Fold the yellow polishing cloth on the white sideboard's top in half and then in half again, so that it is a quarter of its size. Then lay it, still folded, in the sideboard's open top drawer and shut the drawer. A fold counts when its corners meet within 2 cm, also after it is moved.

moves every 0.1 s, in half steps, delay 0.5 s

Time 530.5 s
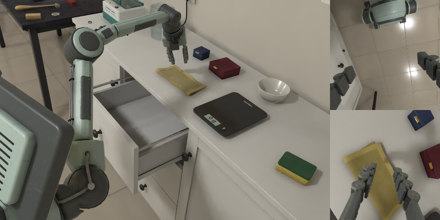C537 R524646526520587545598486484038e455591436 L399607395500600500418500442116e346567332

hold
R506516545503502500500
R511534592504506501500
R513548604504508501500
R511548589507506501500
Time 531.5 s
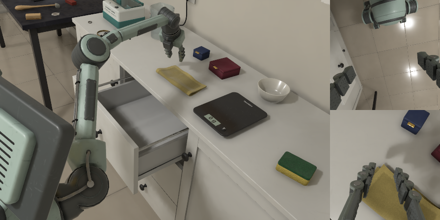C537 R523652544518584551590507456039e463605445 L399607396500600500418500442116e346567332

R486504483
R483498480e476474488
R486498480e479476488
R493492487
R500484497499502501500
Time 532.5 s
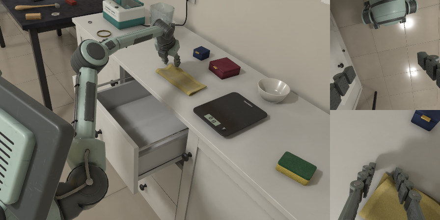C537 R519660545519583553589508455039e457604444 L398607395500600500418500442116e346567332

R493490487490522499500
R497498492493514499500
hold
hold
hold
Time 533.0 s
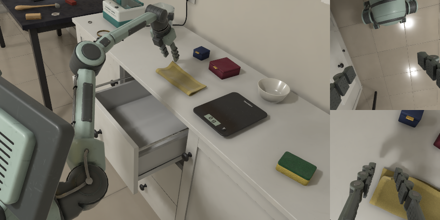C537 R517650541529587540577503436039e455607445 L399607395500600500418500442116e346567332

R490530502504510504500
R480558500506520508500
R484560502503516506500
R496544499500504503500 L500500500
R491524492494492503500
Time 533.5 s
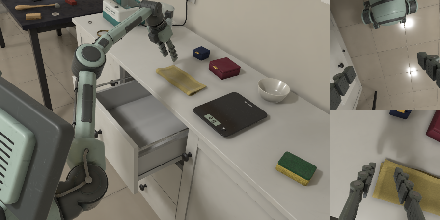C537 R516649540533588533571499430039e455609446 L398607395500600500418500442116e346567332

R483508486489482503500
R470508476487468504500
R461508462487456507500
R458508451487452507500
R462508447489450506500
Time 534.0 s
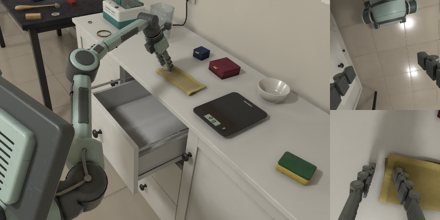C537 R513660539532589532566503425039e450613447 L398607395500600500418500442116e346567332

R467506442490448504500
R472506440490448504500e498442462
R479506438490448504500e508444463
R485506435490448504500
R492508434490448502500
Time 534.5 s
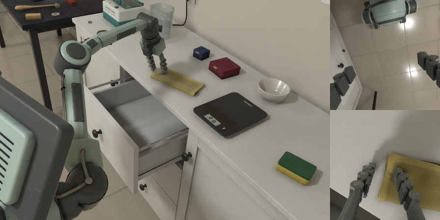C537 R504661529516593532590499456039e444602441 L398607395500600500418500442116e346567332

R498508434490450499500
R502508435491452492500
R505510438494454483500
R510510438498454479500
R519510438497452480500
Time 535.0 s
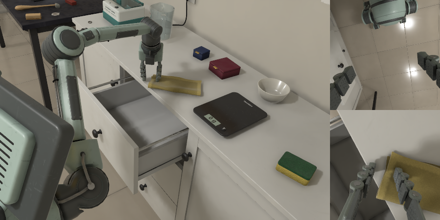C537 R499661510499596528600498508039e444588431 L398607395500600500418500442116e346567332

R526508439496450487500
R529508444494452492500
R521508464496470496500
R508506486
hold
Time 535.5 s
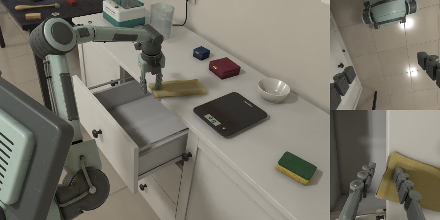C537 R502662494503596526584483551040e442579420 L398607395500600500418500442116e346567332

hold
R500502497497508492503
R500498497496516482505
R501496499495518473500
R504494499497518475500e435532504
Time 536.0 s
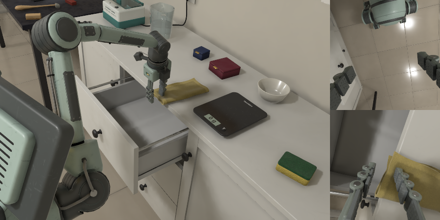C537 R505662487502597526573481565040e447574416 L398607395500600500418500442116e346567332

R501496499498510484500e477504492
Re518478481
Re536468480
R500500500500500500500e536470480
R504500501504504490500e504488484
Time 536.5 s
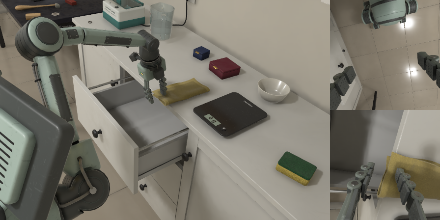C537 R505661487521595521577470556045e433580417 L398607396500600500418500442116e346567332

R506500503510506479500
R504502504514504472500
R507506504517502471500
R506504503512502481500
R501502501
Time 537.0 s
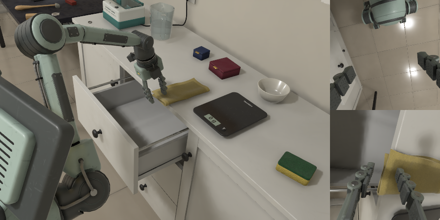C537 R506661487527594522577465554045e438575412 L399607395500600500418500442116e346567332

R500500500501500499500
R500500500500500500460
R497500500500500500460
R500500500500500500460
hold
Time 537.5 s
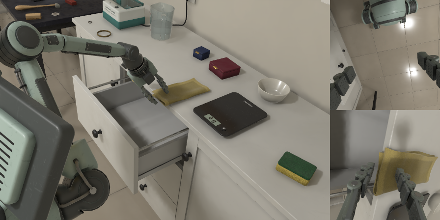C537 R507662488545584531569446547045e426579410 L398607395500600500418500442116e346567332

hold
R500500500500500500460
hold
hold
hold
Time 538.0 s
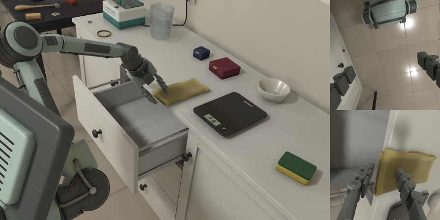C537 R507662488545584531569445547039e426579410 L398607395500600500418500442116e346567332

hold
R500498500
R510476507499500501500
R523446517497500503500
R539442526497500506500
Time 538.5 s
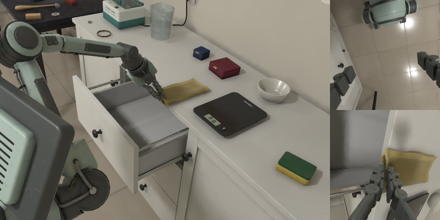C537 R507662488545584531569445547004e426579410 L398607395500600500418500442116e346567332

R553456537496500507500
R563476544492500511500
R564488546489498517500
R567498546486498520500
R567502546488500521500
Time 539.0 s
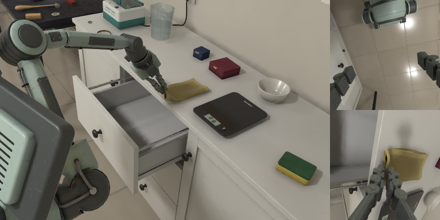C537 R512653491543586529571448548004e431577412 L398607395500600500418500442116e346567332

R567510546490500516500
R563516544493500510500
R540514531
R516506513
R500498503503498500500
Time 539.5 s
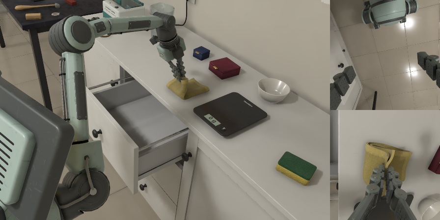C537 R530650503527594518578467553004e459581427 L398607395500600500418500442116e346567332

R497498500
hold
hold
hold
R503500503
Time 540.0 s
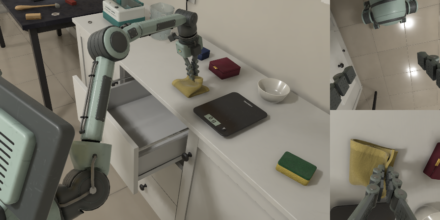C537 R539652510523596516579472554004e472588434 L398607395500600500418500442116e346567332

R507500504
R507508504
R504514501500500500518
R501510501
hold
R500500500
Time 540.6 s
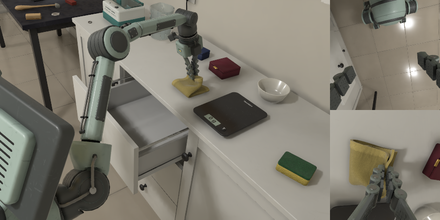C537 R539652510523596516579473555004e473588434 L398607395500600500418500442116e346567332

hold
hold
R500496500500502500511
R503472503504514504500
R504450504511526508509
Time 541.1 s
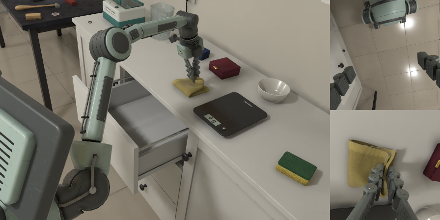C537 R540654510523596516579472555018e473589434 L398607395500600500418500442116e346567332

R503456503519542512500
R497476503523554517500
R497490503524558518500
R500494503526560517504e487484487
R499494501527560518500
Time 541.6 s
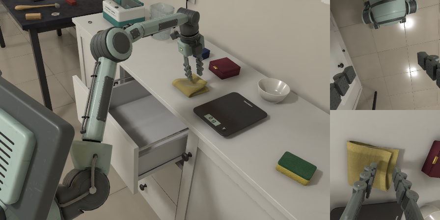C537 R541648511521596517585473545036e474588434 L398607395500600500418500442116e346567332

R497496500526558519500
R499498501524558518500
R499498501524558518503
R499496501524558518500
R499496501524560518500
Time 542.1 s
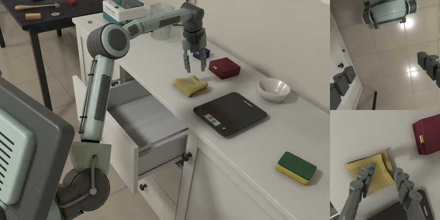C537 R540644512518594530598485487040e471585431 L398607395500600500418500442116e346567332

R499496501524560518500
R499498501523554517500
R499498501516532510500
hold
R501500499500502500500
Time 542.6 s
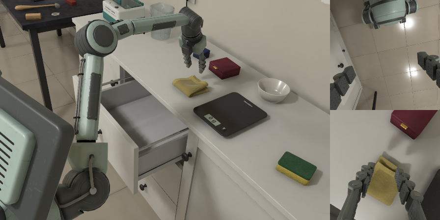C537 R540643512523588541571514431043e463584430 L398607395500600500418500442116e346567332

hold
hold
R487522516477506506500
R476544527455512512500
R476556527453514511500
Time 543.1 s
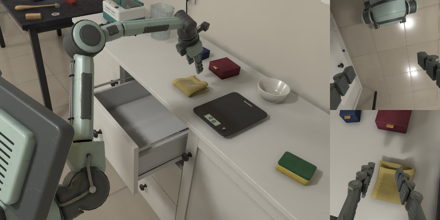C537 R540643512527585545555525420043e458585431 L398607395500600500418500442116e346567332

R483552517465512508500
R489548509482506504500
R496546504494500503500
R492526503500492503500
R485510504501482501500
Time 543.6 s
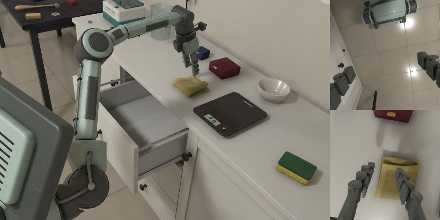C537 R536651516524595520547506412043e465598441 L399607396500600500418500442116e346567332

R468506508501466501500
R453506508499450501500
R448506505497444503500
R448506499499444504500e483464478
R448504494500444503500e484458473
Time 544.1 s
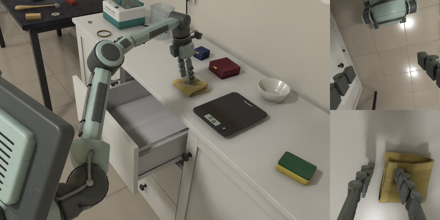C537 R533659518521597512550500414043e467604445 L398607395500600500418500442116e346567332

R446504489500442503500
R449506484497442503500
R452506481497444503500
R454506475497444503500
R456504468497442503500
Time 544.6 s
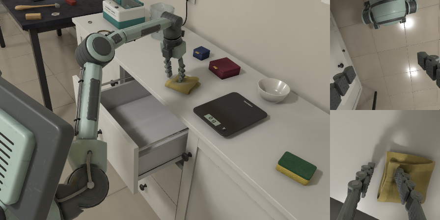C537 R520660518512597519586499449043e460596439 L398607395500600500418500442116e346567332

R460506464496442501500
R463506461497444500500
R468508458498446493500
R471508455503446486500
R474510452507448482500e478458445
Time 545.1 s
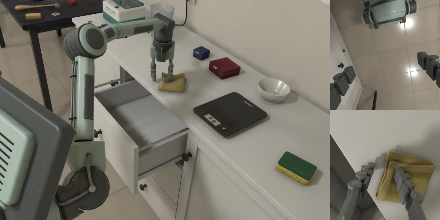C537 R507660512501598521600499501043e457586432 L398607395500600500418500442116e346567332

R480510455507452482500e484460445
R488508472503470489500
R496506490
R500506497
hold
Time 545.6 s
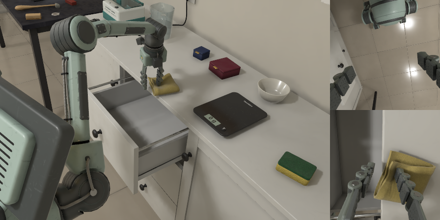C537 R499660501501597523586488549043e453576420 L398607395500600500418500442116e346567332

R500504497499500499510
R500504500503508489500
R500504500504516479518
R500502500504520473500
R500502500504518473500
R500500500503510483500e467510493
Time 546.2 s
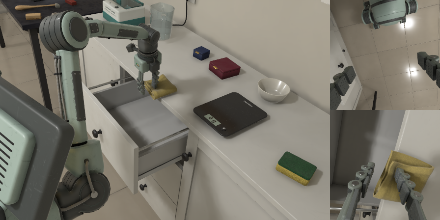C537 R497661498503597525578482560043e451573415 L398607395500600500418500442116e346567332

Re517484488
Re538474487
R500500500501500499504e538476487
R503500500503504489500e498496493
R508502500505510477500
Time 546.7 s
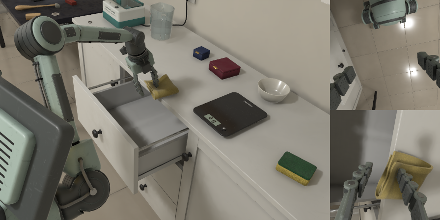C537 R497661498527593526580464548062e435578415 L398607396500600500418500442116e346567332

R510502501508510469500e429534504
R513504498507508467500e438534501
R510502498504504479500e460522501
Re486508500
R501500501501500499500
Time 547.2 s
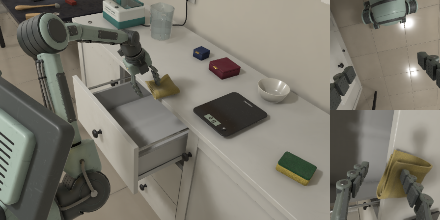C537 R497661498534590527579458545065e435576413 L399607395500600500418500442116e346567332

R500500500500500500460
R500500500500500500460
R500500500500500500460
hold
hold
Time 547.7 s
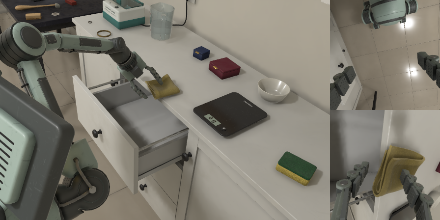C537 R500662498551581528571441539065e426581413 L399607395500600500418500442116e346567332

R500500500500500500460
R500500500500500500460
R500500500500500500462
hold
hold
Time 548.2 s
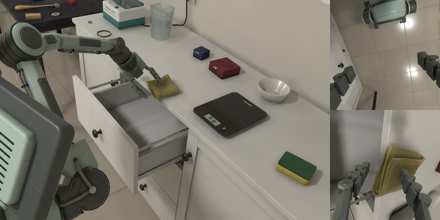C537 R500662498551581528571441539051e426581413 L398607395500600500418500442116e346567332

hold
hold
hold
Re510492498
Re518486496
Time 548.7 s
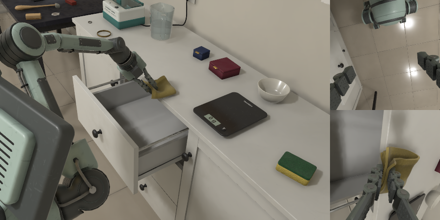C537 R500661498552581529571441539009e426581413 L398607395500600500418500442116e346567332

Re521484495
R494488497
R487466493
R476456493500496500500
R466458495500494500500
R458472498500492500500
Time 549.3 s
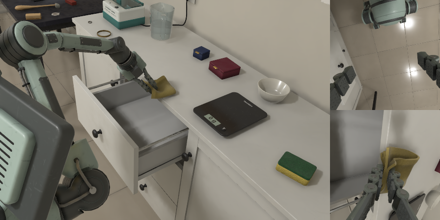C537 R500661498552581529571441539009e429579412 L398607395500600500418500442116e346567332

R449484501500490500500e491490472
R446490501501490499500e500486472
R448490502500488497500e504486473
R463492501e504490482
R486496500e503496494
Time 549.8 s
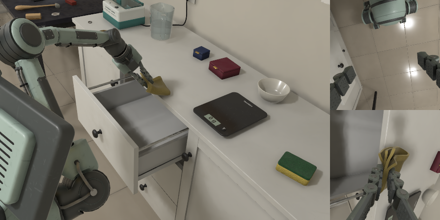C537 R493653496550581530570442541009e427575405 L399607395500600500418500442116e346567332

R499500501499498501500e503498500
hold
hold
hold
hold
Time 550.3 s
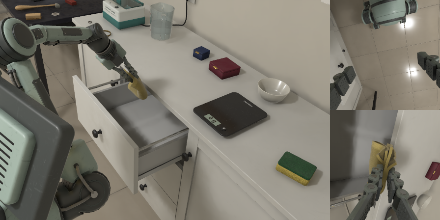C537 R481650496548581534566441547009e427572399 L398607395500600500418500442116e346567332

hold
hold
hold
hold
hold
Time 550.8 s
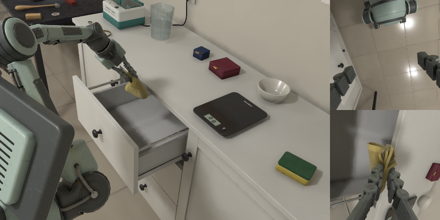C537 R481650497547581534566442547009e427572399 L398607395500600500418500442116e346567332

hold
hold
hold
hold
hold
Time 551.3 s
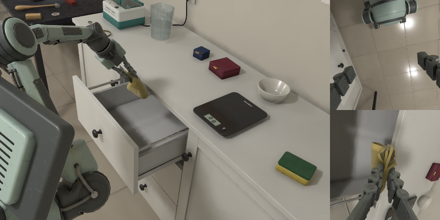C537 R481650497547581534566442547009e427572399 L398607395500600500418500442116e346567332

hold
hold
hold
hold
hold
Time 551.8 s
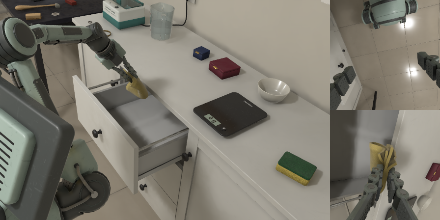C537 R481650497547581534566442547009e427572399 L398607395500600500418500442116e346567332

hold
hold
hold
hold
hold
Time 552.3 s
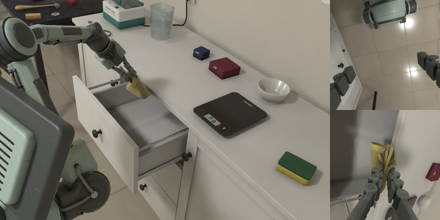C537 R481650497547581534566442547009e427572399 L398607395500600500418500442116e346567332

hold
R491540494501500496500e497504503
R487582490504500493500e493510513
R497600500506498491500e485524533
R514598511504498493500
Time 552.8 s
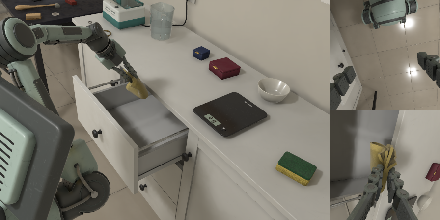C537 R481650497547581534566442547009e427572399 L398607395500600500418500442116e346567332

R531592522506500494500e488546564
R543584531506500494500e505544569
R549580536506500494500e511550572
R553578537506500494500
R554578539506498494500
